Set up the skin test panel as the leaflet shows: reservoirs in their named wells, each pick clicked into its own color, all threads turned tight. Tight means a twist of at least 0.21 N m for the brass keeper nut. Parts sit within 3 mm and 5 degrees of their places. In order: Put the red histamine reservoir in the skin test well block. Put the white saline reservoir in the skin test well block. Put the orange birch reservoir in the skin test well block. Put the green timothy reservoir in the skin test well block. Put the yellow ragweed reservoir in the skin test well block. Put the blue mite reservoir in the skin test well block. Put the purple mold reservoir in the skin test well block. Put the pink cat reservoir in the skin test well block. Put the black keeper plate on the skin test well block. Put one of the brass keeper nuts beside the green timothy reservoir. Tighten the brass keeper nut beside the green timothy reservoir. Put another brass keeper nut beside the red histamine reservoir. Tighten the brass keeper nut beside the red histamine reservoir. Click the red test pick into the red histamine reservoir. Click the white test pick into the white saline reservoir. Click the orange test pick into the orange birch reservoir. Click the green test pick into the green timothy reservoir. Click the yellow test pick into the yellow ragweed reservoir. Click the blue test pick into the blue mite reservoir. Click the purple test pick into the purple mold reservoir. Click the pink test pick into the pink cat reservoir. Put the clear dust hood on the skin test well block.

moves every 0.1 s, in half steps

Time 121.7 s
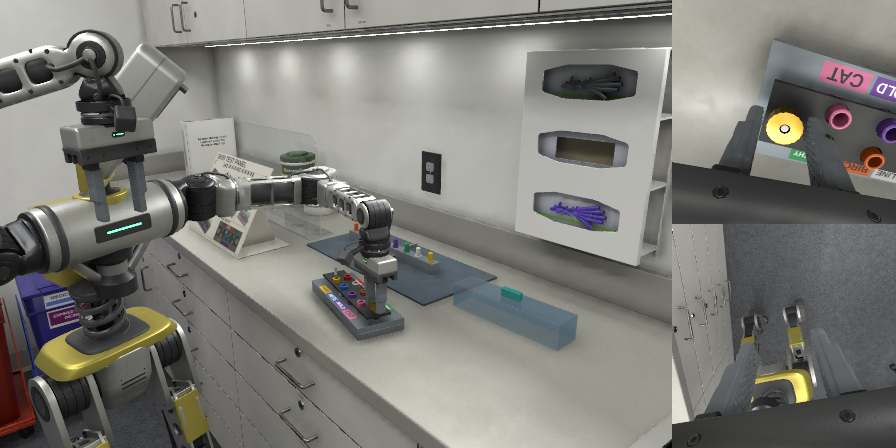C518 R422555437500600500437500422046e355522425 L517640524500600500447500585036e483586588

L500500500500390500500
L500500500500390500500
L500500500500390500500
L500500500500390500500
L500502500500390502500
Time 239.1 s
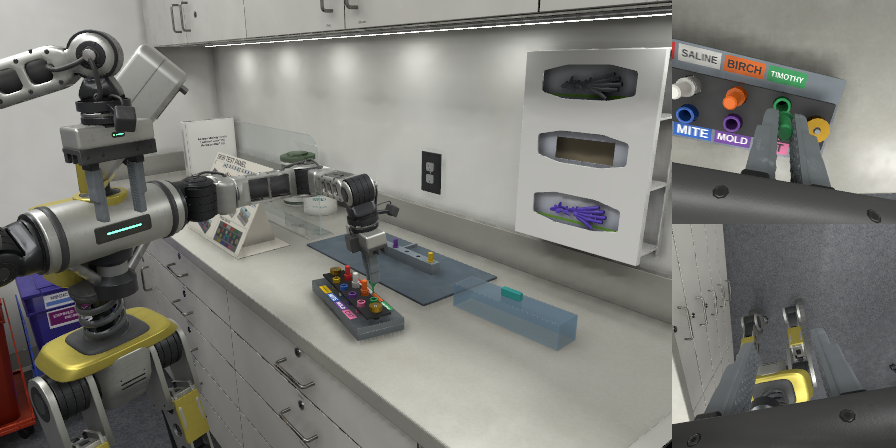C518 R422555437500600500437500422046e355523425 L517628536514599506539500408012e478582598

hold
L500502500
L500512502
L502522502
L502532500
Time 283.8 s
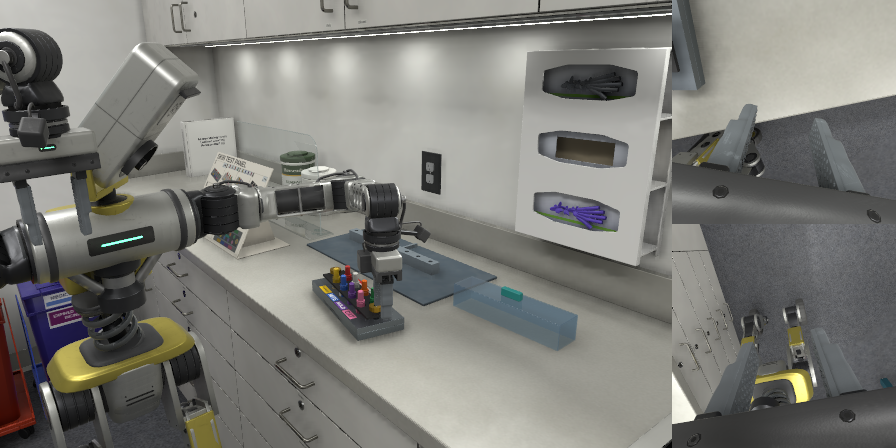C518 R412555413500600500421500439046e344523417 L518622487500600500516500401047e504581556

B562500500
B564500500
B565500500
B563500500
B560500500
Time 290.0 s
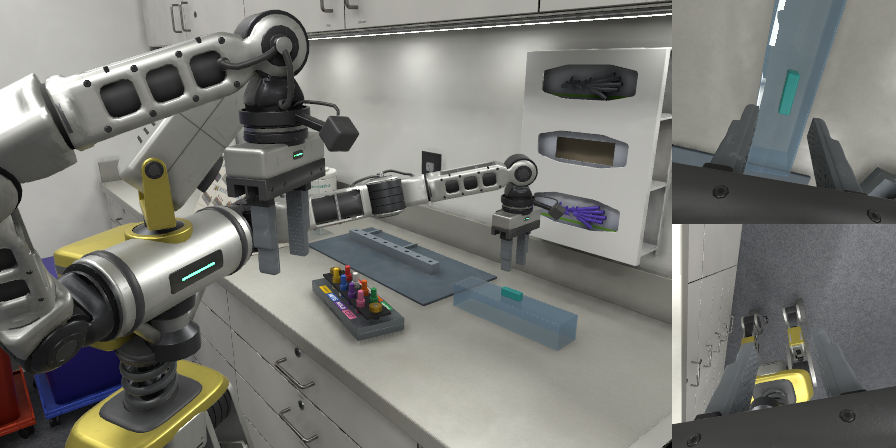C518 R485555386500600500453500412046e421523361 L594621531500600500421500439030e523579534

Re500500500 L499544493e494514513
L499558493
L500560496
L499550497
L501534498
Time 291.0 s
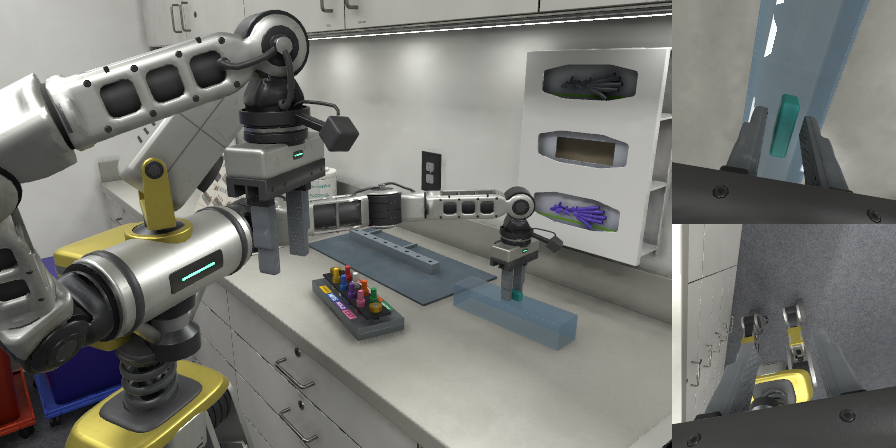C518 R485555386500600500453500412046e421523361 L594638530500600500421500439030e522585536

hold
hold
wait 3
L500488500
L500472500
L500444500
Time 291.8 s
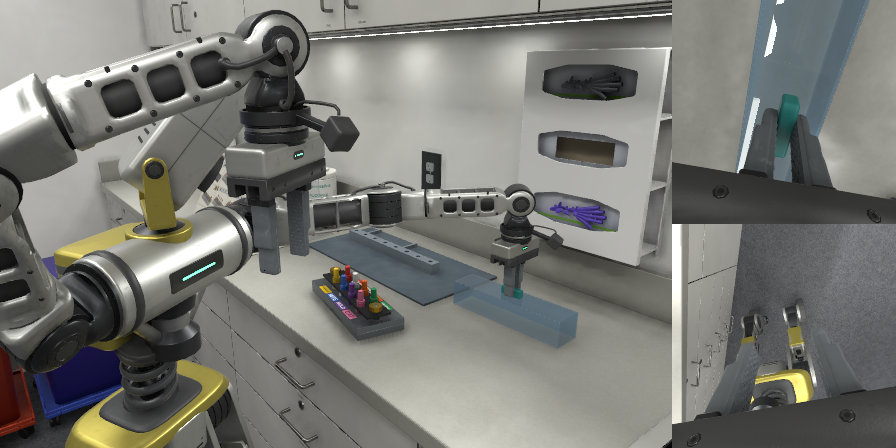C518 R486555386500600500453500412046e421523361 L594636530500600500421500439013e523584536

L498420499
L494404499
L483404503
L456434511500504500500
L428468520500506500500e444500587
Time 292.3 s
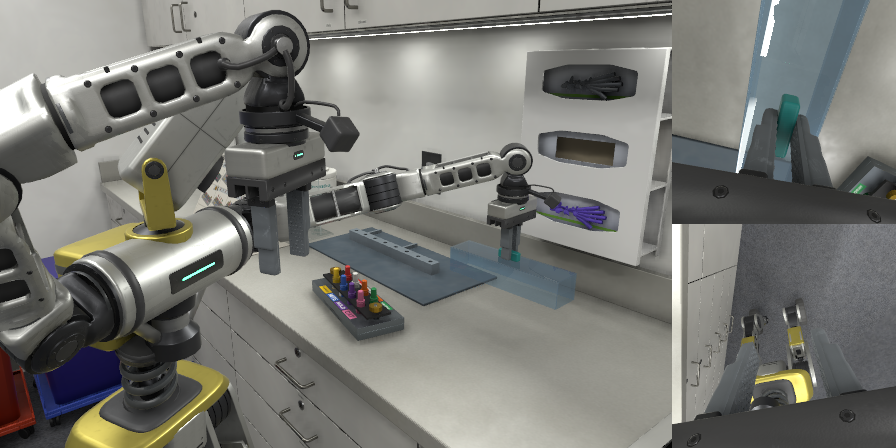C518 R485555386500600500453500412046e421523361 L590614531500600501420500440013e520577540

L410488526500508500500
L399496525497510501500
L395502525499510502500
L395502525499508502500
L395500525499508502500
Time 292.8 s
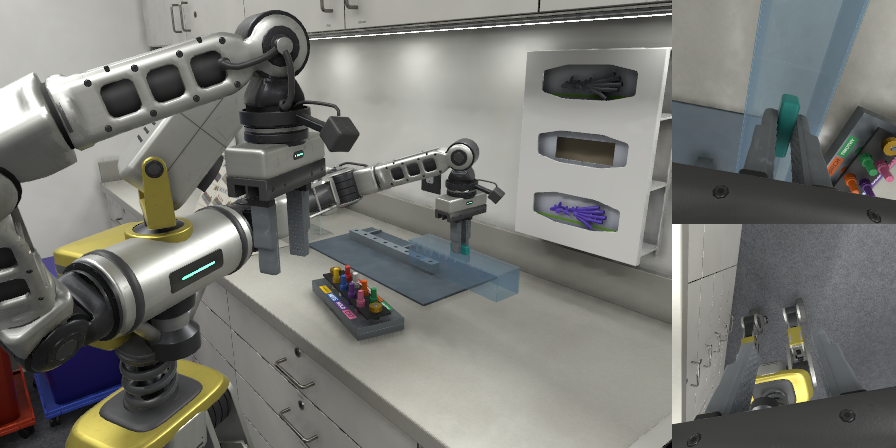C518 R485555386500600500453500412046e421522361 L563612538501600501416501446013e499579564

L394502527499508502500
L394502527499510502500e407510546
L395502525499510502500e404512538
L395502525499508502500e396500526
L395502525499508502500e387480522
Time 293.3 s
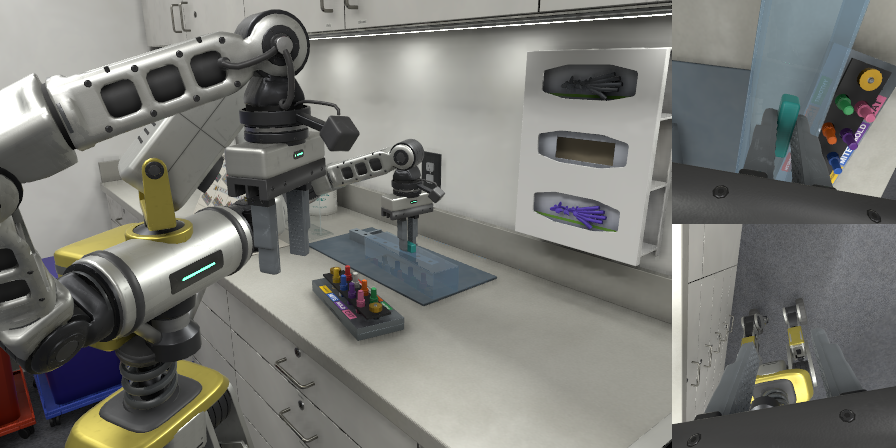C518 R485555386500600500453500412046e421523362 L534613546501600501412501453013e472581575

L396500526499510502500e381464513
L400500523499510502500e377452500
L412500520499508502500e389452490
L429498517500506500500e411468484
L450498513e438490488
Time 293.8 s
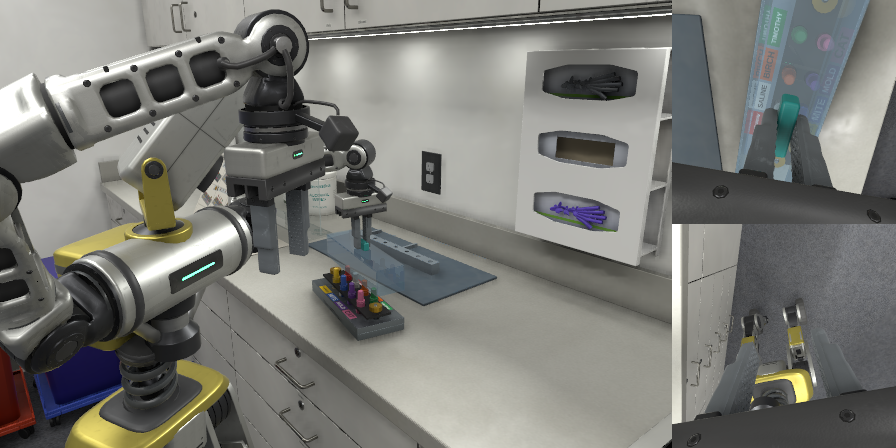C518 R485555386500600500453500412046e421523361 L511613551501600500408501460013e442571575

L469500510499502502500
L484500506
L493500501
hold
hold
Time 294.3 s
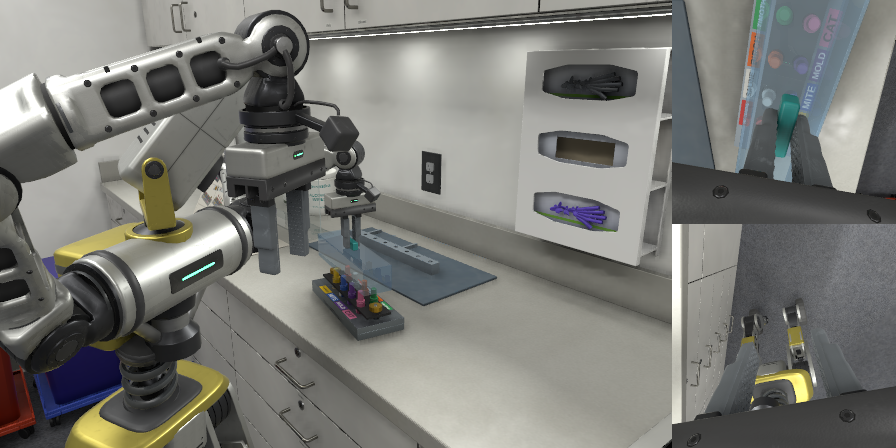C518 R485555386500600500453500412046e421523361 L505613553500600500408500461013e437571574

L503500499
L503508497
L505520493
L502534495
L501544498
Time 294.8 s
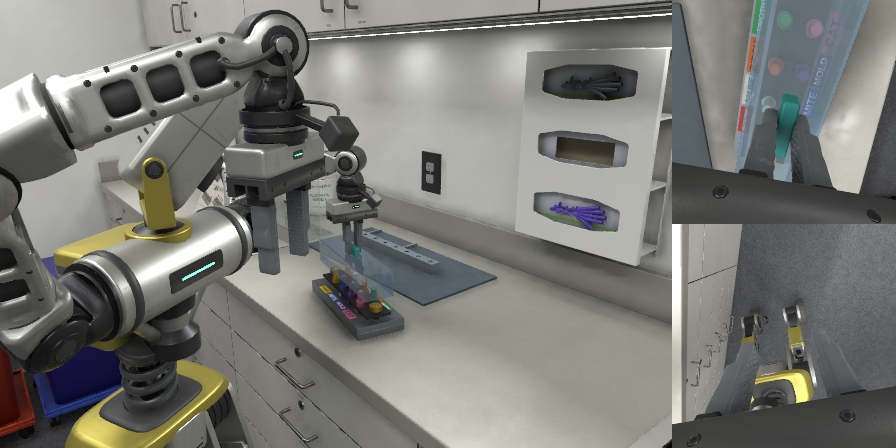C518 R485555386500600500453500412046e421523361 L506617552500600500408500461013e438571574

L500540500
L500530500
L500522500
L500516500
L498516499
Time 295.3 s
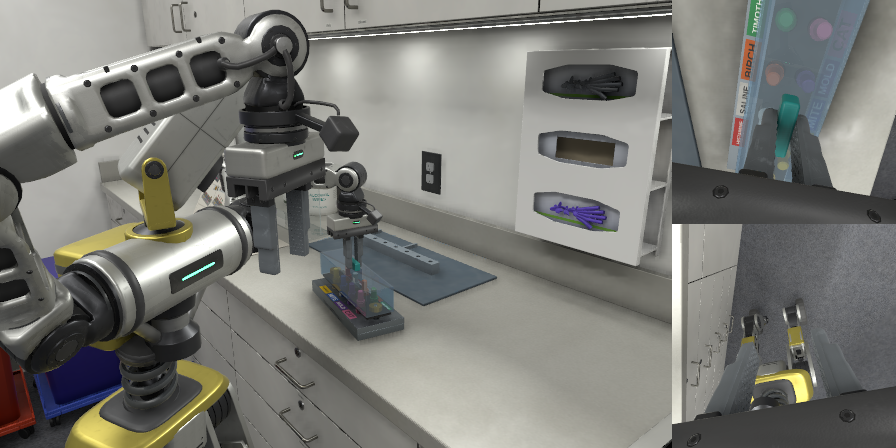C518 R485555386500600500453500412046e421523361 L506626552500600500408500461013e437572574

L498516499e497510501
L500516500
L500514500
L500508500
hold
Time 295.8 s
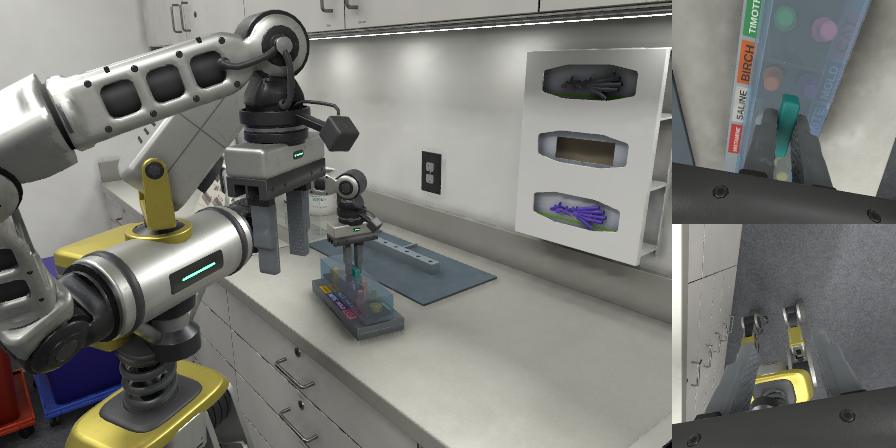C518 R485555386500600500453500412046e421523362 L506630552500600500408500461013e437573574

hold
hold
L500502500500500500527
hold
hold
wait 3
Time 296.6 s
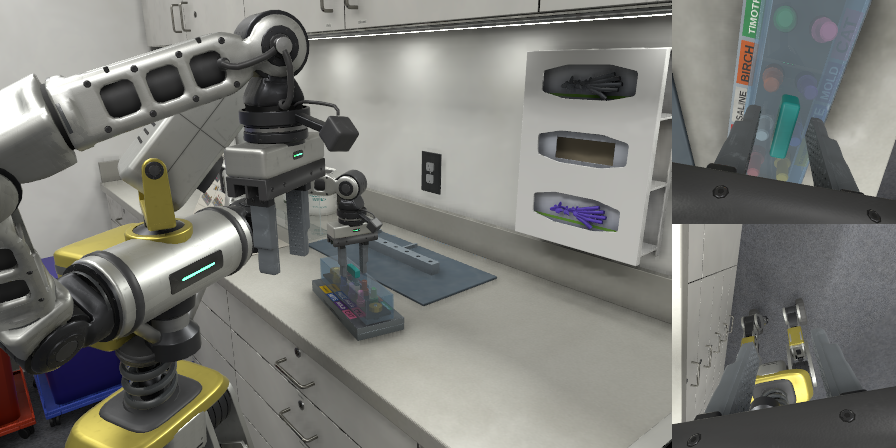C518 R485555386500600500453500412046e421523362 L506630552500600500408500461040e437573574

L500488500
L500474500
L500454500
L498436505
L487432529
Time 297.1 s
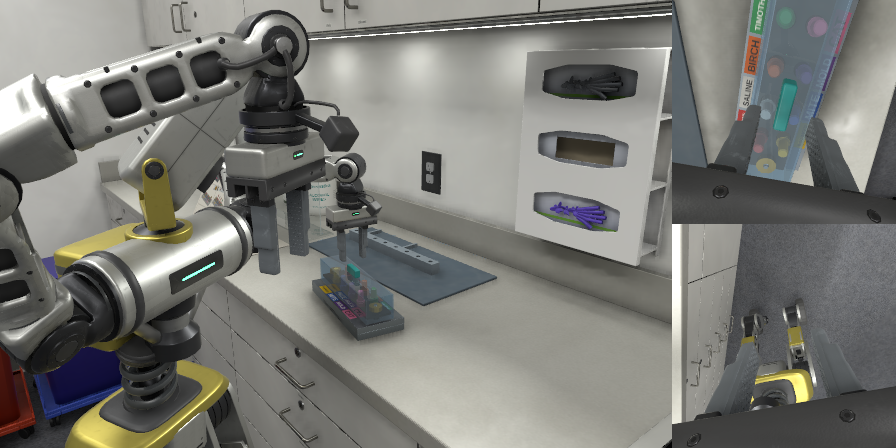C518 R485555386500600500453500412046e421523362 L506621552500600500408500461040e437571574

L475438557e465502491
L465450574
L462462581
L462468581
L464470576
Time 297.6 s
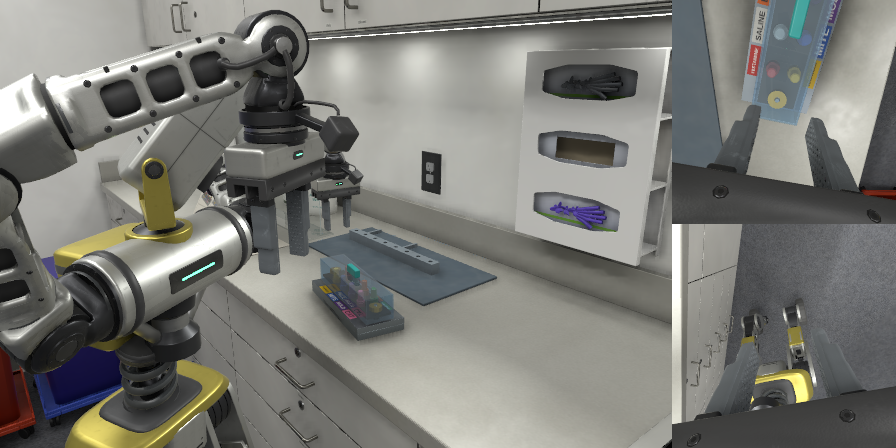C518 R485555386500600500453500412046e421523361 L496607574500600500408500461040e427571570

L472476562
L479482548e492510499
L485488533
L491492520
L496496509
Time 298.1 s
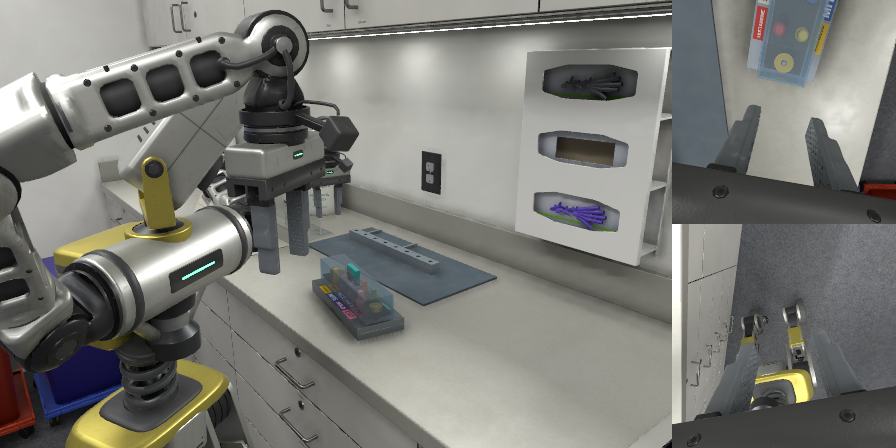C518 R485555386500600500453500412046e421522361 L491603584500600500408500462040e425572569

hold
hold
hold
hold
hold
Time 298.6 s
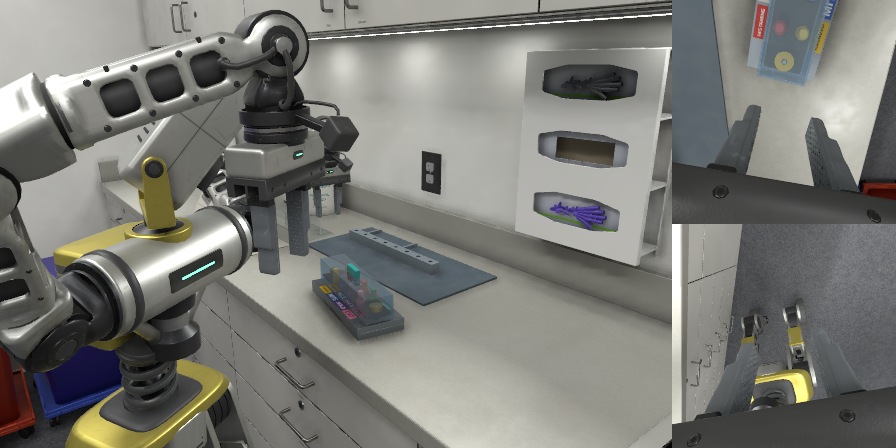C518 R485555386500600500453500412046e421522361 L491603584500600500408500461040e425572569

hold
hold
hold
hold
hold
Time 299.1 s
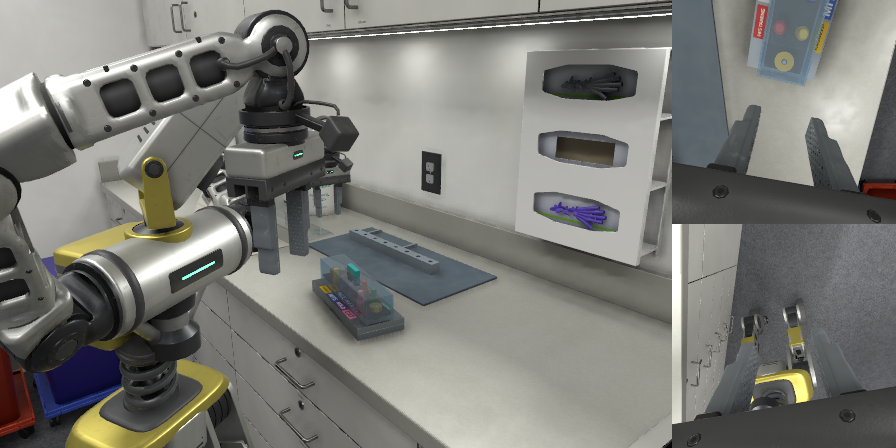C518 R485555386500600500453500412046e421522361 L491603584500600500408500461040e425572569

done
